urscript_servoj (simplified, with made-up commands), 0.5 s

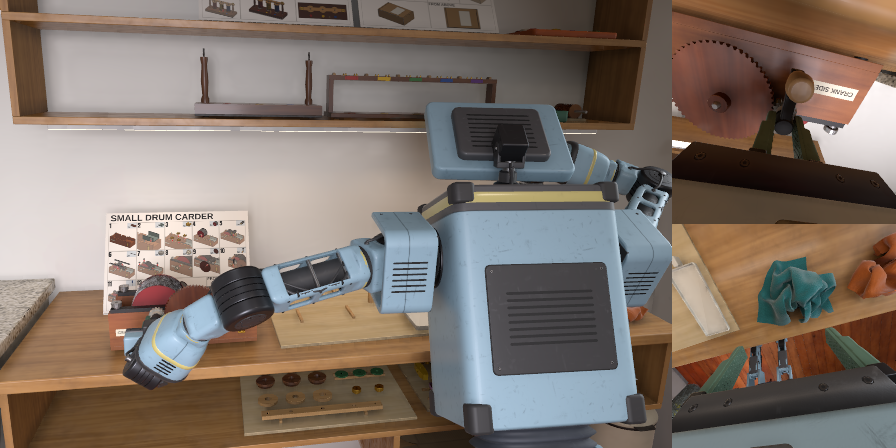R joints 138 49 -85 120 -64 102 -106, 381 -204 280, 0 0 -100, 0 -100 0, 110. L joints 119 114 -138 69 51 62 38, 277 777 94, 100 6 7, -6 100 1, 23. Torso joints 434. Base. Camera -1038 547 654, 96 -15 -24, -15 -99 2
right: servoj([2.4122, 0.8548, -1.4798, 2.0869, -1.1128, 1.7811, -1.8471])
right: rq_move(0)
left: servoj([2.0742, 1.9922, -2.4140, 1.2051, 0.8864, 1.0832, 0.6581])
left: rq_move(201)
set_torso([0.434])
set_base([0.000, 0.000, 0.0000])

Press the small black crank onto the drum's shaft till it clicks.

left: servoj([2.0694, 1.9958, -2.4098, 1.2050, 0.8817, 1.0878, 0.6540])
left: rq_move(166)
set_base([0.000, 0.000, 0.0002])
